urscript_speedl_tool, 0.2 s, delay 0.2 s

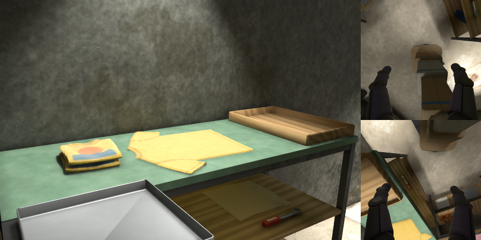R 664 152 1040, -1 100 0, 5 0 -100, 126, tips 0 -74 146, 0 74 147. L 752 150 738, 0 100 0, -5 0 100, 126, tips 0 75 146, 0 -74 147. Base. Camera 1175, 0 24 97, 100 -1 0

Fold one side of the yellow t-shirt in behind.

speedl(in_tool([-0.020, 0.006, 0.007, 0.00, 0.01, 0.00]), a=5) # right
rq_move(0) # right
set_thumb([0.000, 0.000, 0.000]) # right
set_index([0.000, 0.000, 0.000]) # right
speedl(in_tool([0.020, -0.006, 0.007, 0.00, -0.01, 0.00]), a=5) # left
rq_move(0) # left
set_thumb([0.000, 0.000, 0.000]) # left
set_index([0.000, 0.000, 0.000]) # left
set_base([0.203, 0.165, -0.37])
